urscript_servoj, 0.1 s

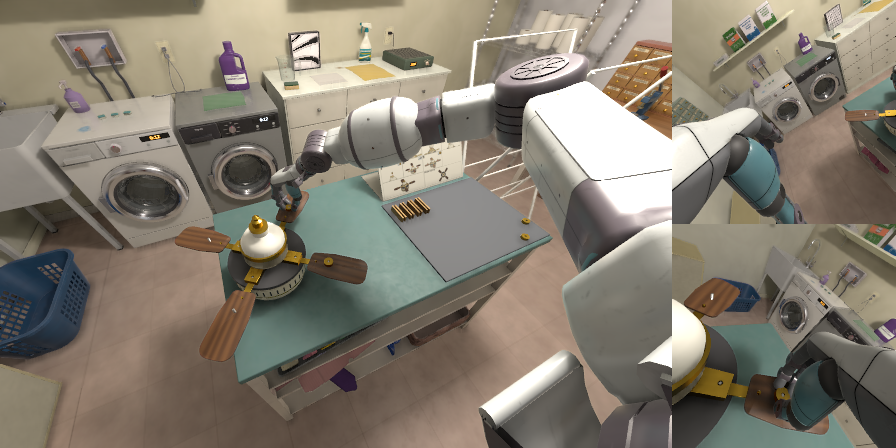R joints 108 44 -116 92 75 -31 25, 787 -161 120, 0 0 -100, 82 57 0, 13, tips 21 41 152, 35 75 155, 9 74 154. L joints 13 84 46 125 90 -98 31, 455 477 557, 0 0 -100, -100 0 0, 119, tips 21 14 152, 30 -130 154, 6 -130 154. Torso joints 528. Base. Head -25 46. Camera 151 -35 684, 63 -29 -72, -42 -91 0
servoj([1.8894, 0.7612, -2.0177, 1.6067, 1.3105, -0.5382, 0.4278]) # right
rq_move(227) # right
set_thumb([0.021, 0.041, 0.152]) # right
set_index([0.035, 0.075, 0.155]) # right
set_middle([0.009, 0.074, 0.154]) # right
servoj([0.2344, 1.4623, 0.8007, 2.1790, 1.5651, -1.7093, 0.5333]) # left
rq_move(0) # left
set_thumb([0.021, 0.014, 0.152]) # left
set_index([0.030, -0.130, 0.154]) # left
set_middle([0.006, -0.130, 0.154]) # left
set_torso([0.528])
set_base([0.000, 0.000, 0.0000])
set_head([-0.4373, 0.8043])

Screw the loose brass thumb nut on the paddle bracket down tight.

servoj([1.8647, 0.7579, -1.9780, 1.6666, 1.0063, -0.6876, 0.8929]) # right
rq_move(255) # right
set_thumb([0.024, 0.064, 0.144]) # right
set_index([0.032, 0.063, 0.150]) # right
set_middle([0.008, 0.064, 0.149]) # right
servoj([0.2351, 1.4616, 0.8017, 2.1785, 1.5649, -1.7101, 0.5323]) # left
set_base([0.000, 0.000, -0.0002])
set_head([-0.4361, 0.8040])
